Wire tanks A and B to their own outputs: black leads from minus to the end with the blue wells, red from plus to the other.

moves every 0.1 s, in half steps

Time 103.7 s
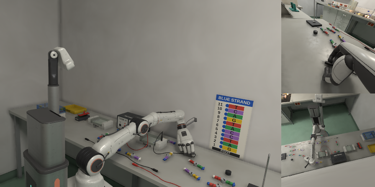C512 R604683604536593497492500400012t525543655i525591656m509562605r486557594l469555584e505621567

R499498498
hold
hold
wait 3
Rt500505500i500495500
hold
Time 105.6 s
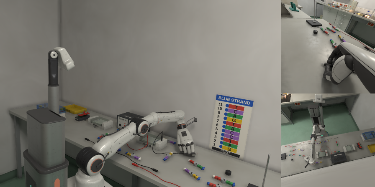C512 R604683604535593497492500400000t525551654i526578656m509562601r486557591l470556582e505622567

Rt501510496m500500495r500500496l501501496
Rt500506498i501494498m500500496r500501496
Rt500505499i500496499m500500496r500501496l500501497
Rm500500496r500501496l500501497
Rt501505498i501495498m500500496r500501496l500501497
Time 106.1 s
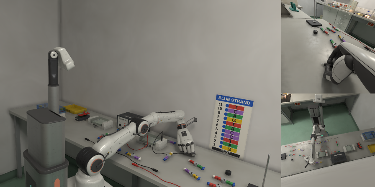C512 R604683604535593497492500400000t525551654i526578657m509562594r486558585l470558576e505621567

Rt501507497i501493496m500500496r500501496l500501497
R499492498t501509496i502491495m500501497l500501497
R499480498t501508496i502492496m500501497r499502498
R496460498t501505498i501496498m500502498r499502498
R488434497500498497500
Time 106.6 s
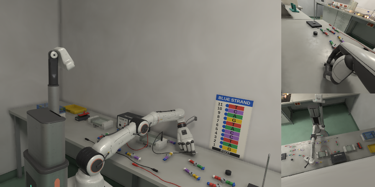C512 R604679604535593497492500400000t525551654i527578656m509563589r486560580l469559572e504621567

R474416500500496497500r500502499
R461404502499494496500i500495498
R452402504501494494500t501507497i501493497
R448400505502492493500t500508496i501492496
R447404503502492493500t501509496i502491495
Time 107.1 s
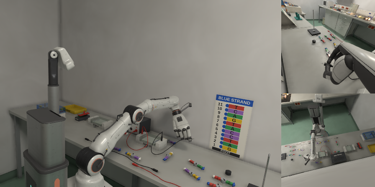C512 R594654605540592500498501400000t525551654i526578657m509564589r486561580l469559572e494599562

R440406504502492493500t501510495i502490494
R435410505502490493500t501512495i502489494
R429414507502488493500
R427418507503488495500
R423420509505488493500
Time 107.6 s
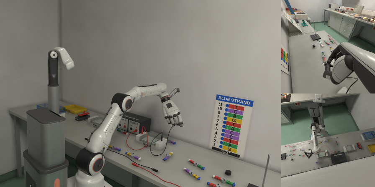C512 R576629608547588508509504401000t525552654i526578656m509564589r486561580l469559572e477580553

R421424509507486492500
R418428508507484492500
R415428508507484492500
R413432509507484492500
R410440512508482494500
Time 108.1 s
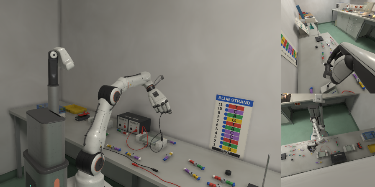C512 R553609612552583521525509404000t525552654i526578657m509564589r486561580l469559572e460568538

R404450514506478495500
R400464518505476496500
R396480520502476499500
R398500522499476498500
R397516524496474498500
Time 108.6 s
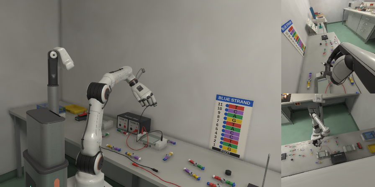C512 R526601618549580535546510412000t525552654i526578657m509564589r486561580l469559572e448563524

R401530526493474501500
R407542527491474502500
R413550528488474501500
R414556529487476500500
R417562534487476500500
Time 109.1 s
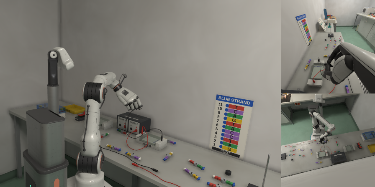C512 R499613626542582538565502424000t525552654i526578657m509564589r486561580l469559572e445563521

R424566539487478500500
R433570545486482498500
R443580550484484500500
R455582553486486498500
R466584557489490499500
